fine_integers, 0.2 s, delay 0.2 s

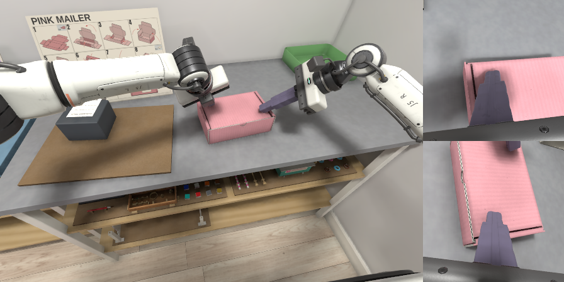R 586 -245 882, 40 56 -73, 92 -19 35, 0. L 642 -83 883, 59 -24 -77, 7 -94 34, 0. Base. Head -9 49. Camera 147 -12 1259, 65 -10 -75, -15 -99 0
58592,-24525,88169,-20477,-18887,-10808,0,64186,-8250,88311,26881,2414,8658,0,0,0,0,-1493,8500

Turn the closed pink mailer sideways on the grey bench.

60090,-25668,87120,-20526,-18910,-10802,0,59769,-8965,87285,26836,2412,8710,22,7,0,0,-1494,8500
